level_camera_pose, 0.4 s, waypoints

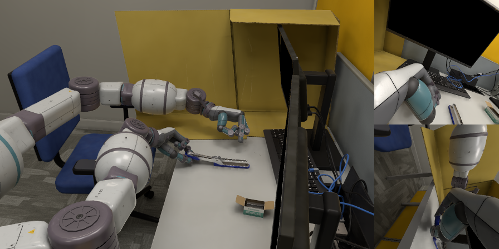R 10 641 999, 78 63 -4, 14 -12 98, 10, tips 22 36 153, 23 80 155, 9 54 83. L 198 613 1067, 22 51 -83, -97 18 -15, 0, tips 30 -55 100, 26 -60 154, 9 -54 93. Camera 671, 0 46 89, 100 -1 0
R502660500578563496514488598010t500500500i500500500m500500500 L549653517522551417403518485000t500500500i500500500m500500500

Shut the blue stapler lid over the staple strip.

R502660500578563497514488598000t501509498i501492498m500501496 L545655505
